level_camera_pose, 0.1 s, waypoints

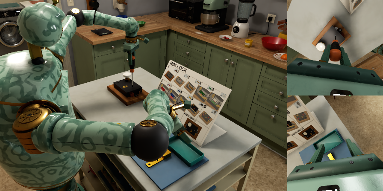R 162 623 738, 56 81 16, 26 1 -97, 70. L -66 559 1305, 0 100 -1, -40 -1 -92, 28. Base. Camera 797, 0 52 86, 100 0 0
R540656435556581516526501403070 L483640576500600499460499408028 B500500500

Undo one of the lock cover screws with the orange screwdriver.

R541656435555582516526502403070 L483641576499600499552499414000
